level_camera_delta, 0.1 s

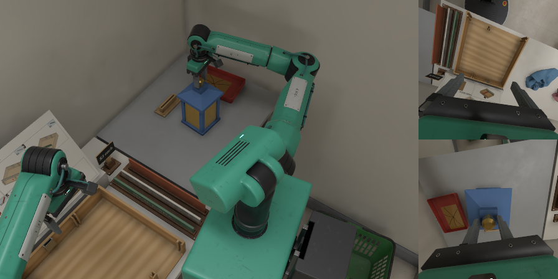R -29 1075 1110, 0 100 1, -52 1 -86, 40. L -346 902 463, 0 100 0, -41 0 -91, 110. Base. Camera 1316, 0 79 61, 100 -1 0

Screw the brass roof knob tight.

R499500500500499500500 L500500500500500500500 B500500500
